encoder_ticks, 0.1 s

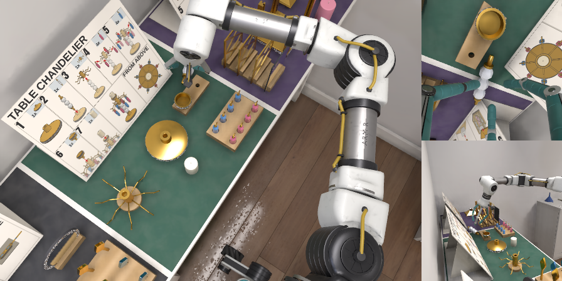R joints 104 74 -96 91 -108 79 -161, 611 -511 105, 32 -25 -92, 95 3 32, 46, tips 0 -30 200, 26 15 200, -25 15 200. Torso joints 277. Base. Camera 227 -51 1078, 19 -28 -94, -84 -54 -1
3235,2893,960,3083,824,2947,215,46,0,-30,200,26,15,200,-25,15,200,277,0,0,2048

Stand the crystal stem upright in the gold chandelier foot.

3234,2861,945,3056,797,2978,157,48,0,-30,200,27,15,200,-26,15,200,277,0,0,2048
